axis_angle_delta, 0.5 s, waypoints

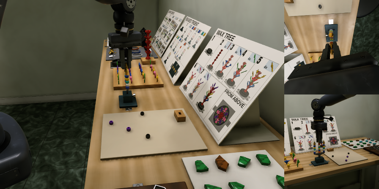R 572 65 156, 0 0 -100, -95 31 0, 13. Base. Camera 102 -608 420, 57 70 -43, 77 -63 -1

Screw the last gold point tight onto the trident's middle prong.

position: 0.0 0.0 0.0; rotation: 0.00 0.00 -1.00 51.6; gripper: 0.0
base: 0.0 0.0 0.0
